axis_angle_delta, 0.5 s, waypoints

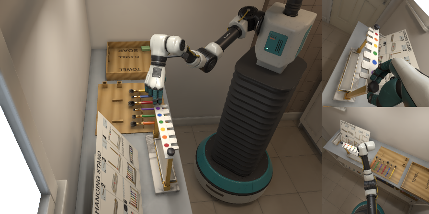R 662 -258 259, -1 0 -100, 87 48 -1, 27, tips 14 26 124, 24 67 125, 6 68 126, -10 40 64, -21 38 57. Base. Camera 1378 243 1016, -61 -41 -68, -60 80 6

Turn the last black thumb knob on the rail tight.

position: 0.0 0.0 0.0; rotation: 0.49 0.39 -0.78 0.2; gripper: 0.7; thumb: 0.1 1.5 -0.4; index: -0.2 -0.9 -0.2; middle: 0.0 -1.0 -0.3; ring: 0.0 0.0 0.1; little: 0.0 0.1 0.2
base: 0.0 0.0 0.0
